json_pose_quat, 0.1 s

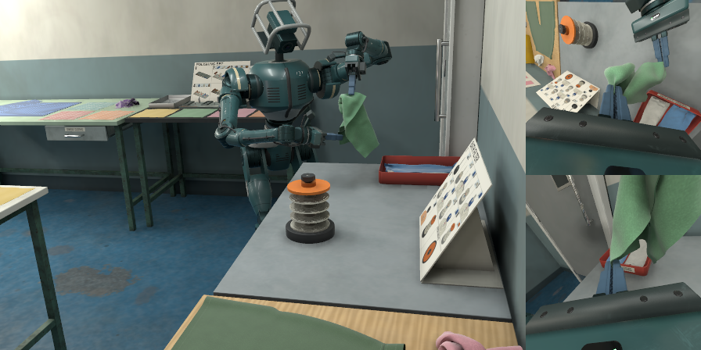R 556 62 178, -1 98 -18, 100 1 -1, 2. L 614 91 352, 49 -29 -82, -70 43 -57, 3. Base. Camera 2468 -714 712, -92 23 -31, 26 96 -6
{"right": {"position": [0.556, 0.062, 0.178], "rotation": [0.456, -0.542, -0.543, -0.451], "gripper": 0.002}, "left": {"position": [0.614, 0.091, 0.352], "rotation": [0.147, -0.469, 0.832, -0.260], "gripper": 0.003}, "base": [0.000, 0.000, 0.000]}

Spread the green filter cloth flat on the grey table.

{"right": {"position": [0.548, 0.053, 0.182], "rotation": [0.410, -0.585, -0.553, -0.429], "gripper": 0.003}, "left": {"position": [0.614, 0.094, 0.349], "rotation": [0.143, -0.470, 0.834, -0.252]}}
